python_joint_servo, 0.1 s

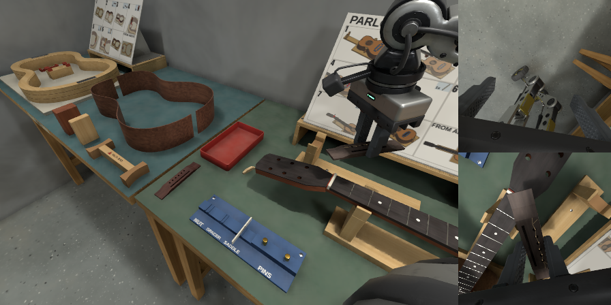R joints 70 101 -56 127 -84 104 -44, 265 -429 1018, -5 -14 -99, 95 -33 0, 27. L joints 148 91 -126 135 -74 105 -92, 268 329 1033, 0 -1 -100, 65 -76 1, 110. Torso joints 400. Base. Head -30 41. Camera 113 -42 1281, 65 -38 -66, -50 -87 0
right.servo_j([1.215, 1.767, -0.983, 2.223, -1.475, 1.823, -0.769])
right.gripper.move(0.027)
left.servo_j([2.589, 1.580, -2.202, 2.364, -1.289, 1.839, -1.611])
left.gripper.move(0.110)
torso.move(0.400)
base.move(0.000, 0.000, 0.000)
head.move(-0.524, 0.716)

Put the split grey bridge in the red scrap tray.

right.servo_j([1.216, 1.773, -0.985, 2.221, -1.472, 1.817, -0.771])
right.gripper.move(0.000)
left.servo_j([2.589, 1.577, -2.202, 2.364, -1.288, 1.838, -1.610])
base.move(0.000, 0.000, 0.036)
